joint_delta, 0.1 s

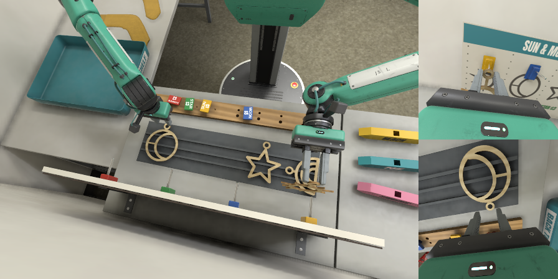R joints 112 56 -123 109 97 -72 -131, 550 -322 77, 1 1 -100, -1 -100 -1, 38. L joints 112 37 -125 118 0 -77 -62, 700 166 267, 100 1 0, 1 -100 1, 26. Torso joints 618. Base. Camera 822 23 837, -29 -20 -94, -21 97 -14

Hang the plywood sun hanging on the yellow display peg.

R500500500499500500500500 L492491505467500522500474 B500500500
